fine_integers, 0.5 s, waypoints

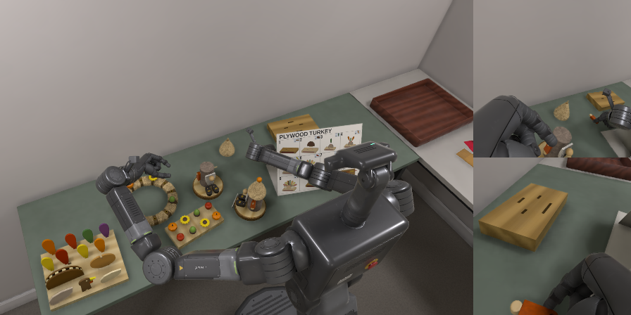R 634 -179 39, 46 -5 -89, -10 -100 1, 4, tips 15 32 124, 16 59 126, 7 44 64, -10 41 57, -22 41 52. L 511 332 331, -28 -77 -57, -94 34 0, 17, tips 15 -25 124, 15 -70 126, 6 -44 74, -9 -40 66, -22 -39 60. Base. Camera -301 594 1374, 55 -37 -75, -48 -87 7
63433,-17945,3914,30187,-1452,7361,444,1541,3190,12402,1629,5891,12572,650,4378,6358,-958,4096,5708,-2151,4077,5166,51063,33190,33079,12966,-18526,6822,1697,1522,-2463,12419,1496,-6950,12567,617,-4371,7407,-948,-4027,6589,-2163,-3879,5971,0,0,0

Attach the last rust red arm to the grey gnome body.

67991,-21962,12991,29110,-2437,8518,0,1599,4103,12189,1737,4872,12283,648,4470,6291,-1056,4282,5549,-2119,4088,5141,51061,33191,33075,12966,-18529,6824,1692,1562,-2462,12389,1449,-7005,12575,611,-4369,7337,-948,-4031,6599,-2150,-3872,5968,-8,15,2
